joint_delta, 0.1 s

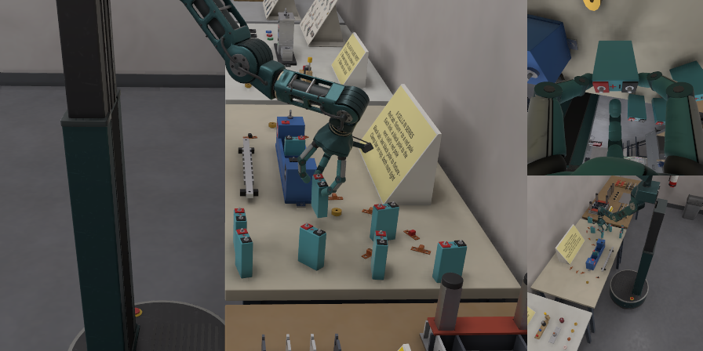R joints 32 36 50 32 -109 89, 433 -184 129, -35 3 -94, -32 -95 9, 49, tips 0 -39 153, 35 20 153, -16 9 147. Torso joints 829. Base. Camera 216 -1639 856, 6 90 -44, 100 -5 3

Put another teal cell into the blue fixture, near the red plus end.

R441534439533477350485t500516496i480488494m501499500 B500500500
